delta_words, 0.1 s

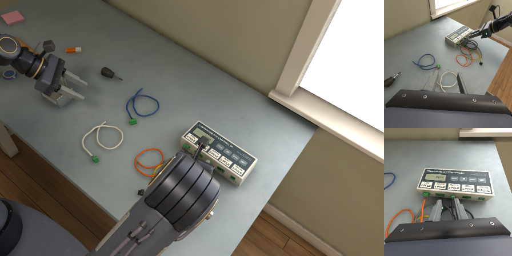R 112 880 544, 32 70 64, 89 0 -45, 30. L -264 752 689, 77 64 3, 3 0 -100, 46. Camera 969, 8 79 60, 100 -9 0

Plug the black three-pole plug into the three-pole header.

R left 13 up 2 near 6 ccw 10 L right 0
